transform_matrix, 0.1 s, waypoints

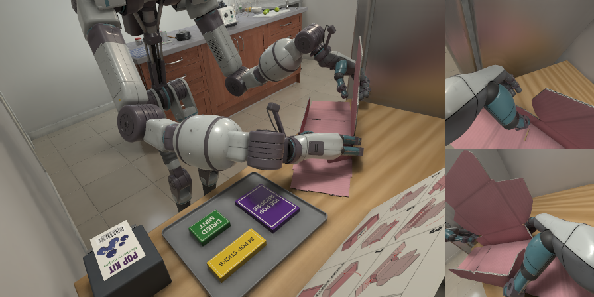R 774 47 925, -40 76 -51, 89 46 -1, 119, tips 23 -22 146, 30 142 145, 6 141 148. L 707 334 954, 57 -43 -69, -33 -90 29, 67, tips 21 -14 153, 30 -102 155, 6 -102 154. Base. Camera 1120 -558 1363, -68 49 -54, 65 75 -14
right matrix: -0.228 0.886 -0.404 0.774 0.454 0.463 0.761 0.047 0.861 -0.010 -0.508 0.925; gripper: 0.119; thumb: 0.023 -0.022 0.146; index: 0.030 0.142 0.145; middle: 0.006 0.141 0.148
left matrix: 0.748 -0.332 0.575 0.707 -0.066 -0.899 -0.433 0.334 0.661 0.286 -0.694 0.954; gripper: 0.067; thumb: 0.021 -0.014 0.153; index: 0.030 -0.102 0.155; middle: 0.006 -0.102 0.154
base: 0.000 0.000 0.000

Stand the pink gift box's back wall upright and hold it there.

right matrix: -0.222 0.881 -0.417 0.778 0.458 0.472 0.753 0.046 0.861 -0.024 -0.508 0.923; thumb: 0.020 -0.004 0.151; index: 0.029 0.135 0.148; middle: 0.006 0.131 0.150
left matrix: 0.744 -0.330 0.581 0.716 -0.064 -0.901 -0.430 0.336 0.665 0.282 -0.692 0.947; gripper: 0.063; thumb: 0.021 -0.017 0.153; index: 0.030 -0.099 0.155; middle: 0.006 -0.101 0.154
base: 0.000 0.001 0.001
